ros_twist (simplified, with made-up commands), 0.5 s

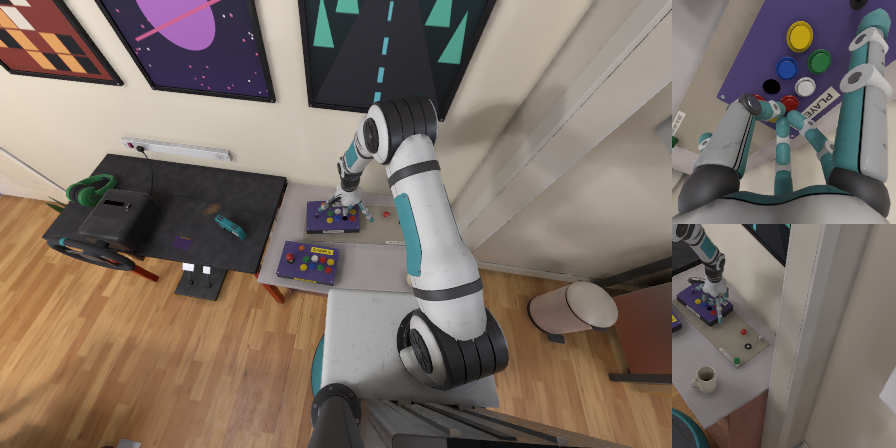R 580 179 73, 0 0 -100, 99 -17 0, 6, tips 0 -11 143, 103 -33 138, 8 8 144, -8 8 143, -104 -34 137. Camera 9 192 970, 48 3 -87, 6 -100 0

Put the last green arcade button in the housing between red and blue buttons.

twist: {linear: {x: -0.079, y: -0.204, z: 0.003}, angular: {x: 0.00, y: 0.00, z: 0.07}}
gripper: {position: 0.031}
thumb: {thumb_x: 0.000, thumb_y: -0.008, thumb_z: 0.002}
index: {index_x: 0.008, index_y: -0.003, index_z: -0.009}
middle: {middle_x: 0.004, middle_y: 0.006, middle_z: 0.002}
ring: {ring_x: -0.005, ring_y: 0.006, ring_z: 0.002}
little: {little_x: -0.005, little_y: -0.001, little_z: -0.006}
